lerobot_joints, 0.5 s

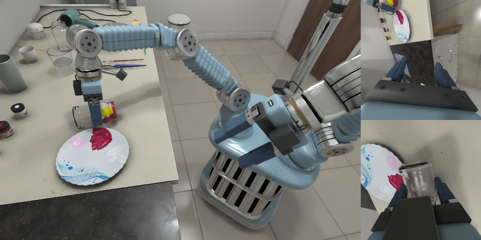R joints 34 28 27 49 -23 91 18, 561 -475 35, 20 11 -97, -55 -81 -21, 73. L joints -53 21 -27 71 12 60 44, 539 -53 180, 42 -55 -73, -20 72 -66, 72. Torso joints 241. Camera 815 -18 516, -60 -35 -72, -56 82 6
{"right_j1.pos": 33.6, "right_j2.pos": 28.2, "right_j3.pos": 26.6, "right_j4.pos": 48.6, "right_j5.pos": -22.7, "right_j6.pos": 90.8, "right_j7.pos": 17.8, "right_grip.pos": 78, "left_j1.pos": -53.4, "left_j2.pos": 21.1, "left_j3.pos": -27.2, "left_j4.pos": 71.4, "left_j5.pos": 12.0, "left_j6.pos": 59.8, "left_j7.pos": 43.6, "left_grip.pos": 77, "t1.pos": 240.8}

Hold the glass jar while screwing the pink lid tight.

{"right_j1.pos": 33.7, "right_j2.pos": 27.5, "right_j3.pos": 26.5, "right_j4.pos": 48.7, "right_j5.pos": -22.4, "right_j6.pos": 91.4, "right_j7.pos": 17.7, "right_grip.pos": 92, "left_j1.pos": -53.4, "left_j2.pos": 21.2, "left_j3.pos": -27.2, "left_j4.pos": 71.3, "left_j5.pos": 12.0, "left_j6.pos": 59.9, "left_j7.pos": 43.6, "left_grip.pos": 77, "t1.pos": 240.7}
